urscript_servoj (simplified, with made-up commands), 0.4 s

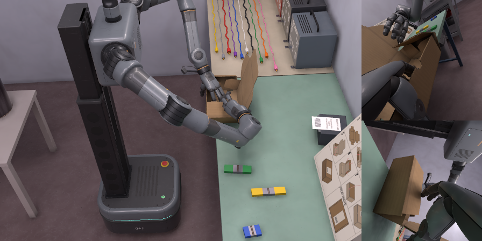R joints 60 55 -101 67 4 77 -14, 544 -112 903, 32 84 -43, -85 46 26, 96, tips 18 -9 122, 29 104 123, 6 108 123, -18 106 121. L joints 71 60 -118 112 -27 -16 109, 427 37 809, 2 -13 -99, -59 80 -12, 96, tips 17 20 118, 29 -110 122, 6 -112 122, -18 -112 119. Torso joints 683. Base. Camera 406 -1508 2181, -6 72 -69, 100 1 -7
right: servoj([1.0528, 0.9638, -1.7570, 1.1682, 0.0767, 1.3456, -0.2517])
right: rq_move(0)
right: set_thumb([0.018, -0.009, 0.122])
right: set_index([0.029, 0.104, 0.123])
right: set_middle([0.006, 0.108, 0.123])
right: set_ring([-0.018, 0.106, 0.121])
left: servoj([1.2359, 1.0405, -2.0679, 1.9565, -0.4648, -0.2743, 1.9035])
left: rq_move(0)
left: set_thumb([0.017, 0.020, 0.118])
left: set_index([0.029, -0.110, 0.122])
left: set_middle([0.006, -0.112, 0.122])
left: set_ring([-0.018, -0.112, 0.119])
set_torso([0.683])
set_base([0.000, 0.000, 0.0000])

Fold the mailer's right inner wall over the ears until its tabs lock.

right: servoj([1.0418, 1.0018, -1.7457, 1.2393, 0.0810, 1.2848, -0.2420])
right: rq_move(27)
right: set_thumb([0.017, 0.001, 0.125])
right: set_index([0.029, 0.098, 0.126])
right: set_middle([0.006, 0.100, 0.125])
right: set_ring([-0.018, 0.100, 0.121])
left: servoj([1.2764, 1.0078, -2.1156, 1.9383, -0.4102, -0.2526, 1.9018])
left: set_thumb([0.016, 0.020, 0.119])
left: set_index([0.029, -0.111, 0.121])
left: set_middle([0.006, -0.098, 0.125])
left: set_ring([-0.018, -0.111, 0.118])
set_base([0.000, 0.000, 0.0005])
